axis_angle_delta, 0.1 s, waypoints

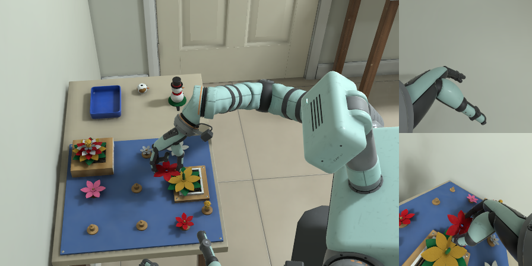R 573 -59 874, -11 33 -94, 93 35 2, 27, tips 13 11 104, 13 66 105, 5 37 59. L 410 364 1248, 77 -62 15, -59 -79 -18, 81, tips 13 10 103, 18 -89 104, 3 -90 105. Camera 280 731 1917, 17 -66 -73, -96 -26 1

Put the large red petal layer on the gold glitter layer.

right position: -3.6 -1.3 -0.1; rotation: -0.99 0.07 0.09 0.9; gripper: 1.3; thumb: 0.0 0.3 0.0; index: 0.0 -0.3 0.0; middle: 0.0 0.0 0.1
left position: 0.0 0.0 0.0; rotation: -0.94 0.12 0.31 0.1; middle: 0.0 0.0 0.0
